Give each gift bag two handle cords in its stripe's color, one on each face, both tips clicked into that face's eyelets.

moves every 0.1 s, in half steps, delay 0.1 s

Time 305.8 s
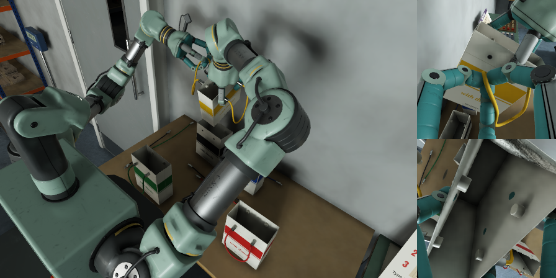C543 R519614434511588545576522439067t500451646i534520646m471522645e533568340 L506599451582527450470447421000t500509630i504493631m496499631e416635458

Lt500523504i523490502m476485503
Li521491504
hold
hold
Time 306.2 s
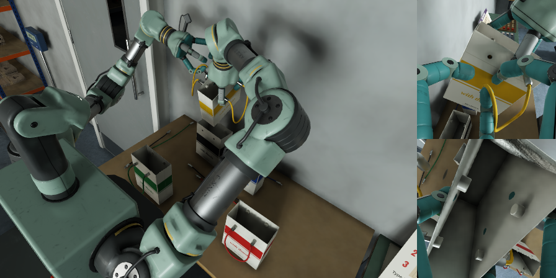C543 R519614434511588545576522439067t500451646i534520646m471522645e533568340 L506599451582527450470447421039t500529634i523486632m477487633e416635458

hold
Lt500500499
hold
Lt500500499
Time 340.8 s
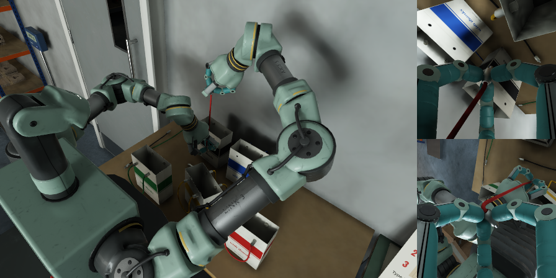C543 R507606424461581542539557427009t500488631i512509633m490502631e547580334 L510673428544588518425546452010t500514633i511494633m489494633e426630455

Lt500488491i483510485m517510484
Lt500484487i478513478m522513477
Li479512480m521511479
Lt500484487i479511481m521511480
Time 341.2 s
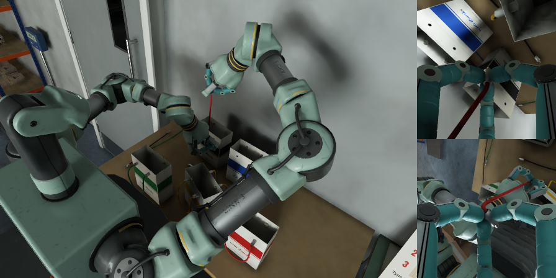C543 R507606424461581542539557427009t500488631i512509633m490502631e547580334 L510673428544588518425546452007t500513632i510495631m491496632e426630455

hold
hold
R501502496501502498500
R505508493
R515524489501504498500 L496494499496498499500
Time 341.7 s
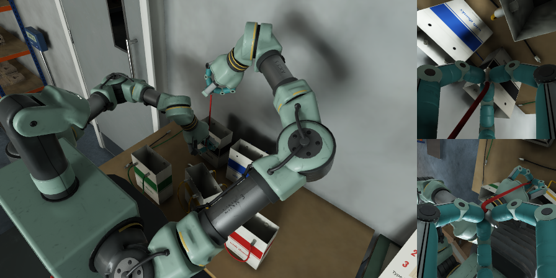C543 R507606424461582543539557427009t500488631i512509633m490502631e547580334 L510673428544588518425546452007t500513632i510495631m491496632e426630455

R525540482500504500500 L496488500493494497500
R540560475498506499500 L494476504483486493500
R553576470498508499500 L491464505474478490500
R561590466499508497500 L487446510458466485500
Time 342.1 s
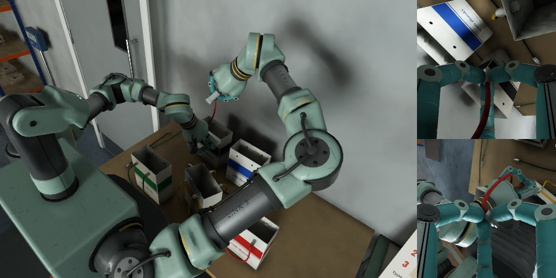C543 R511613422462582544537556426009t500488631i512509633m490502631e551583330 L509671428545588515428546448007t500513632i510495631m491496632e424630456

R564598465499510497500 L481430514445456482500t500483487i478512480m523512479
R562598464497510497500 L480416518432448481500
R559596466497512497500 L477406521423444482500
R543592474497514497500 L476400523415442485500e465538506
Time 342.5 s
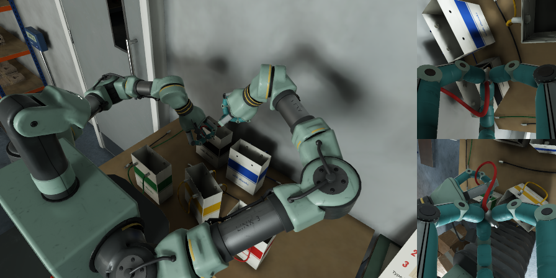C543 R523629416466583545534555424009t500488631i512509633m490502631e558592322 L507661430551586501447532421007t500513632i510495632m491496632e417634458

R525586486498518495500e516536483 L474398522412442488500
R492576503499524493500e501516507 L474398522410444494500
R461564521499532493500 L474398522408446499500
R427554537499538493500 L474400522405450505500
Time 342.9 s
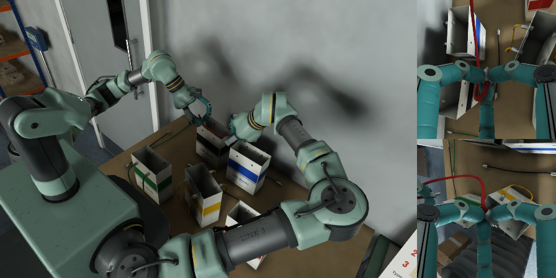C543 R529645414473584547527553420009t500488631i512509633m490502631e562599317 L504643434561576478480488403007t500513632i510495632m491496632e412639458

R401550553501546492500 L474400522404452509500
R384548563504550491500 L476402523403456511500
R375548568507554492500 L476402523403460515500
R375548568509554493500 L477408519409468517500
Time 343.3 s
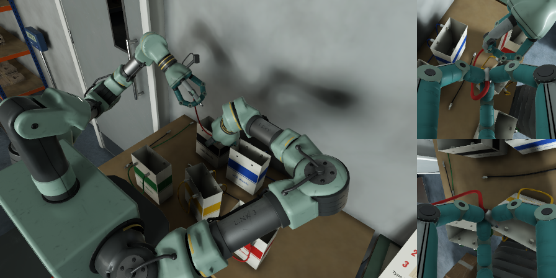C543 R515655422489585551509552415009t500488631i512509633m490502631e556594331 L500626437568560457508436424007t500513632i510495632m491496632e411641458

R380548564513554494500i491493494m507499496 L481416516417474518500e524502494
R393544556514548497500t500502498i493494495m505501497 L486432509433480516500
R410536548514540497500t500495500i500499498m497505500 L489448506447486513500
R432528535512530498500t500488501i508503499m489509501 L493464501464492509500
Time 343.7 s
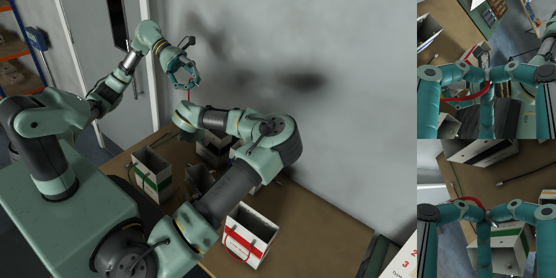C543 R495664434509582557486557419009t500488631i512509633m490501631e539592356 L497611441571541443527409468007t500513632i510495632m491496632e414642458

R452518524509522499500t500487503i510504500m487510502 L496478499479496504500
R471510512506514500500t500490501i509505500m490509501 L500488496490498503500
R487504506t500496500i505503500m495505501
Ri502501500
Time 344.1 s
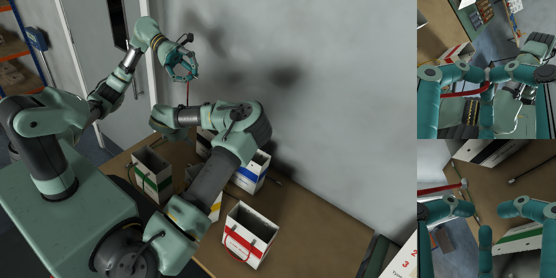C543 R485668440519579559474562426033t500475633i521512633m479511632e527594368 L495606441572534439531406485007t500513632i510495632m491496632e415642457

hold
hold
hold
hold
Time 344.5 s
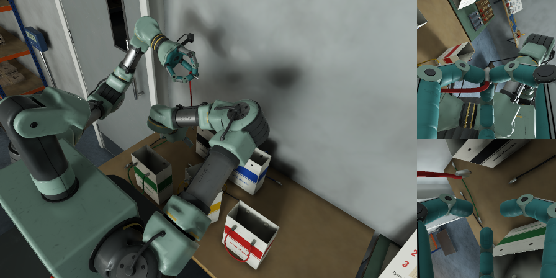C543 R485668440519578559473562427036t500474633i523513632m477513633e526594368 L496606441572534439532406485007t500513632i510495632m491495632e416642457

hold
hold
L503498493
hold
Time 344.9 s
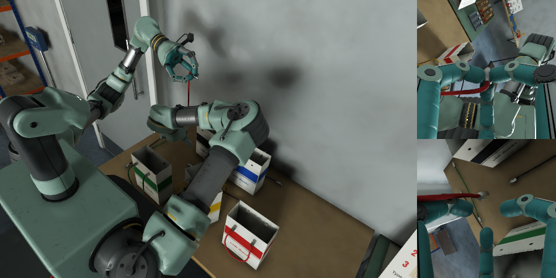C543 R484668440519578559473562426036t500474633i523513632m477513633e526594368 L495606441572534439532406485007t500513632i510495632m491495632e415642457

hold
hold
hold
R496486488
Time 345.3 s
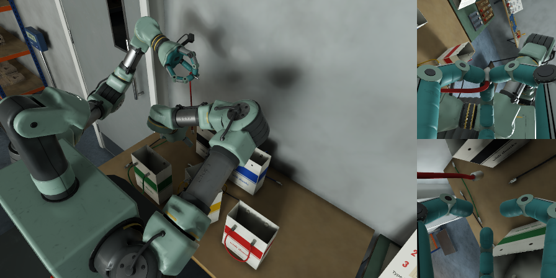C543 R485668440519578559473562426036t500474633i523513632m477513633e526594368 L496606441572534439532406485007t500513632i510495632m491495632e416642457

R496476479
R497464464499502502500
R505462450496506505500
R526474435491512511500 L500496496
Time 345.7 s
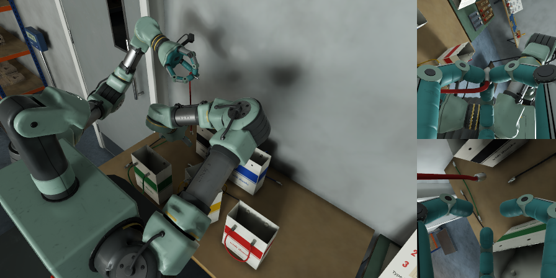C543 R484665438519578559473562426036t500474633i523513632m477513633e527592367 L496606441572534439532406485007t500513632i510495632m491495632e416642457

R548490422486518518500e558494446
R573506409481526525500
R586514399478530528500t500496500i503502500m497502500
R594518389474530526500t500492504i511506507m490506507
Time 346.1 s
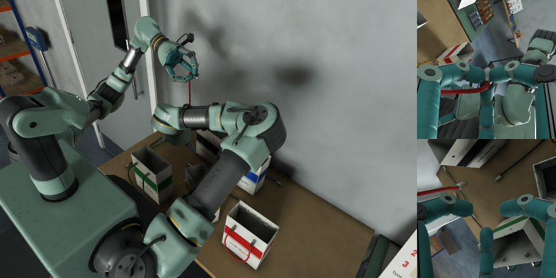C543 R491663426517584552461554426036t500474633i523513632m477513633e535589358 L496606441572534439532406485007t500513632i510495632m491495632e416642457

R594518385474526522500t500486511i516509513m484509513
R593518382474520517500t500475513i521512512m479512512
R591518381473512513500t500475509i523513507m477513507e567516387
R591518381472506510500t500473503i521512502m479512502
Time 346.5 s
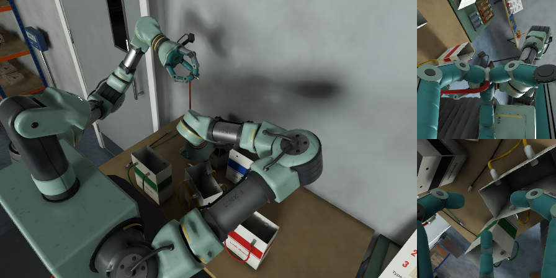C543 R507667406512592537442536427072t500458643i539522644m461522644e551593340 L496606441572534439532406485007t500513632i510495632m491495632e416642457

R590516383473502508500t500483500
R590518383473500508500
R590520383473500508500
R589518385474500507500i501501500
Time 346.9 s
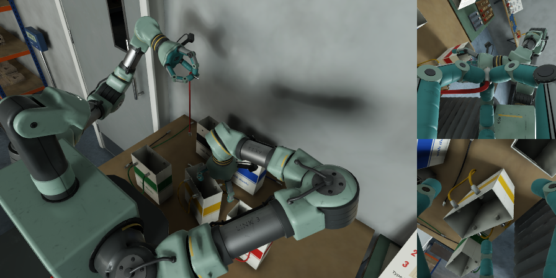C543 R522670386507598521439521424120t500432647i559534646m441534647e560596319 L496606441572534439532406485007t500513632i510495632m491495632e416642457

R586518388475500507500
R577514399478500506500e507512408
R564512416481500505500e503512428
R543506442486500503500e500506457
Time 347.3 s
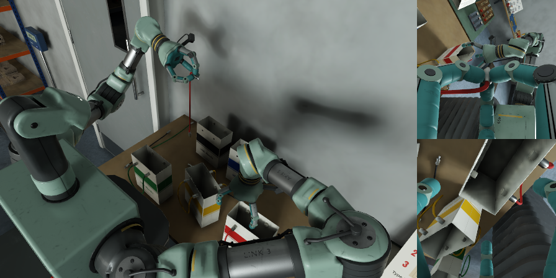C543 R538674366501600507438506422121t500431646i560534646m441534647e564600299 L496606441572534439532406485007t500513632i510495632m491495632e416642457

R524504467e500506478 L496498499
R508500486496500500500
hold
hold
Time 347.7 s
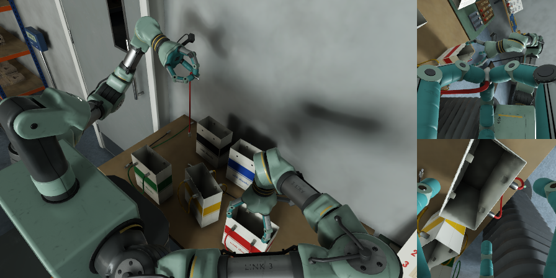C543 R544675358500600501438500422121t500431646i560534646m441534647e564601292 L496606441572534440532406485007t500513632i510495632m491495632e416642457

hold
hold
R499498497
hold
R498500499
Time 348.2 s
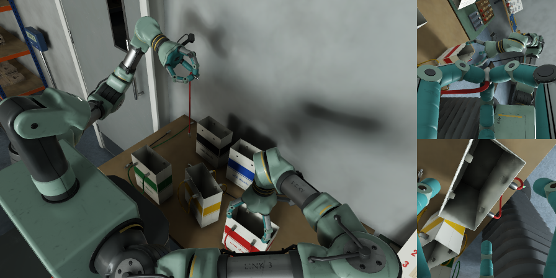C543 R544675358500600500438500422121t500431646i560534646m441534647e564601292 L496606441572534439532406485007t500513632i510495632m491495632e416642457

R497506501
R499514504
R498526506500502500500
R498540506
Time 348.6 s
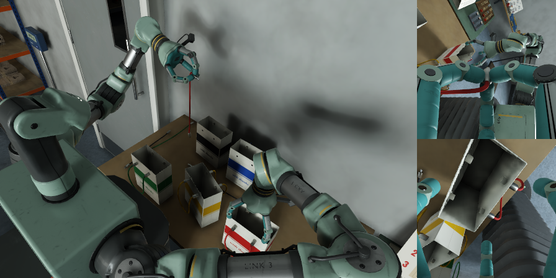C543 R544676358500600500438500422121t500431646i560534646m441534647e564602292 L496606441572534439532406485007t500513632i510495632m491495632e416642457

R499558504 Li477513478
R500572500t500506500i495497500m504497500
R499582497
R497580497i495497500m504497500
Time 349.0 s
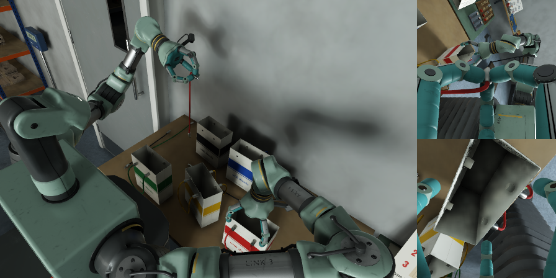C543 R544686359500600500437500422119t500432646i559534646m441534647e566606295 L496606441572534440532406485007t500513632i510495632m491496632e416642457

R496566499i495497500m505498500
R498546499t500501500i495497500m505498500
R498524499t500502500i495497500m505498500
Rt500503500i495497500m505497500
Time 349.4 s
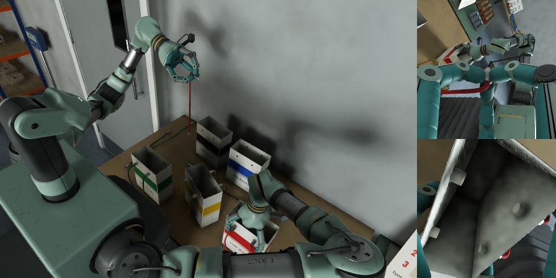C543 R544698359500600500437500422107t500437646i552530646m447531646e567613298 L496606441572534440532406485007t500513632i510495632m491495632e416642457

Rt500504500i495497500m505497500
Rt500504500i495497500m505497500
Rt500499500i499500500m505497500
Ri501500500
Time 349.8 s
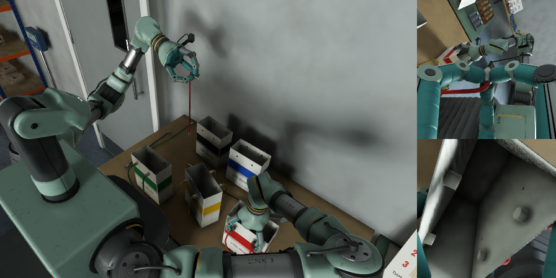C543 R544700359500600500437500422097t500440646i547528646m453528646e568614298 L496606441572534439532406485007t500513632i510495632m491495632e416642457

Rm504497500
Rt500504500i498498500m501499500
Rt500509500i492495500m505496500
Rt500513500i487493499m510493499
Rt500514500i487491499m513491499
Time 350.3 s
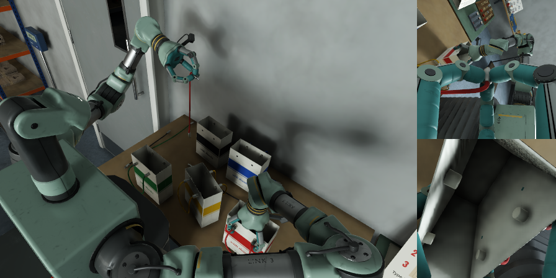C543 R544699359500600500437500422094t500440646i546527646m456526646e568614298 L496606441572534439532406485007t500513632i510495632m491495632e416642457

Ri491492499
R498494499t500516499i493491499m509490498
R498488499t500516499
R498470499t500514499i496492499m506490498
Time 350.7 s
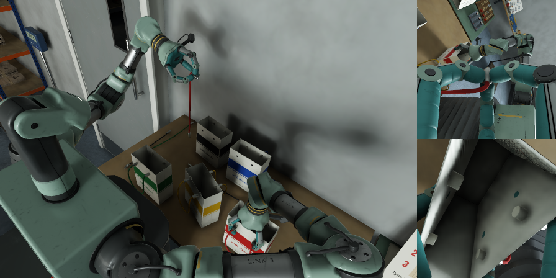C543 R544699359500600500437500422081t500443646i537524646m463524646e568614298 L496606441572534439532406485007t500513632i510495632m491495632e416642457

R496446499e494466493
R496414499
R496386500t500512500i496493499m504491499
R496364505501496498500
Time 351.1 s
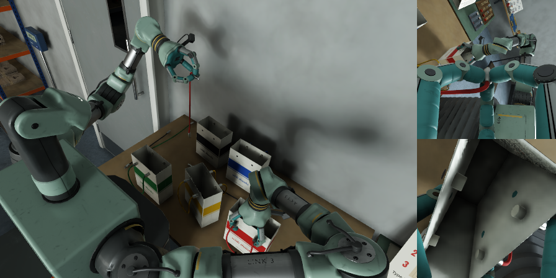C543 R544692359500600500437500422077t500446646i537522646m464522646e567610296 L496606441572534439532406485007t500513632i510495632m491495632e416642457

R493354517503488499500
R488350536508474497500
R482348560512458496500e470418527
R476348585516442491500
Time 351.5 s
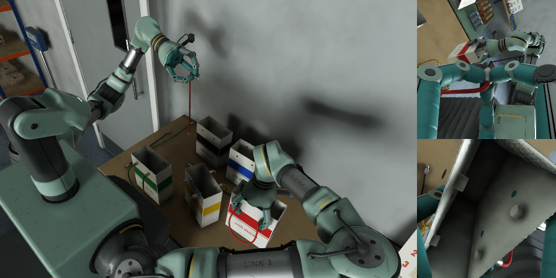C543 R544668362501600502442502419075t500447647i537521646m464521646e563598294 L496606441572534439532406485007t500513632i510495632m491495632e416642457

R473346604520432489500
R470348613521426485500
R469354615522424483500
R469372615521424480500
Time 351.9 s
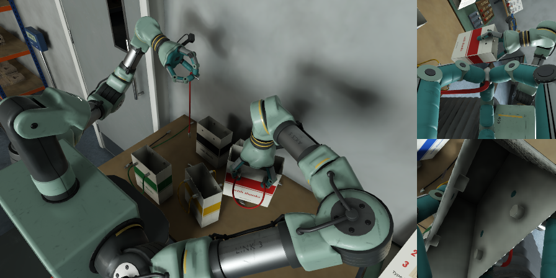C543 R540642378503599514476514404075t500448647i537521646m464521646e557583302 L496606441572534439532406485007t500513632i510495632m491495632e416642457

R470398613520424476500
R472432614519424473500t500511499i498494499
R472462614518426471500
R472484614519428469500
